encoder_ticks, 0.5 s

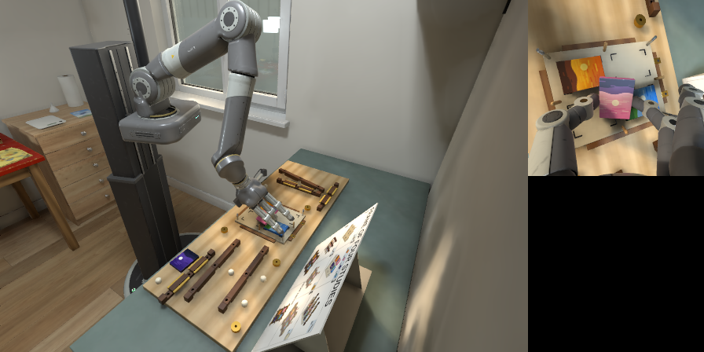R joints 6 55 -23 130 106 52 -115, 488 -113 60, 41 22 -88, 77 -61 20, 52, tips 0 -39 176, 30 109 169, 0 36 178, -30 108 170. Torso joints 884. Base. Camera 622 -885 729, -15 83 -54, 98 19 1
2116,2678,1792,3522,3258,2635,741,52,0,-39,176,30,109,169,0,36,178,-30,108,170,884,0,0,2048

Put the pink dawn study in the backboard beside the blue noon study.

2110,2621,1779,3546,3218,2615,780,37,0,-34,175,30,102,173,0,28,176,-30,101,173,884,0,0,2048
